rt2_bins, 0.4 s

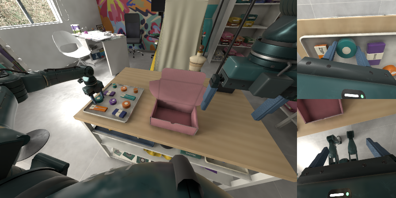R 327 -130 293, 0 0 -100, 0 -100 0, 110. L 503 492 19, 0 -1 -100, 96 -27 0, 52. Base. Head 16 42. Camera 110 23 482, 71 20 -67, 27 -96 0

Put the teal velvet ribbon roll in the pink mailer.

0 128 128 128 128 128 128 0 125 109 169 128 128 128 156 128 128 128 128 128
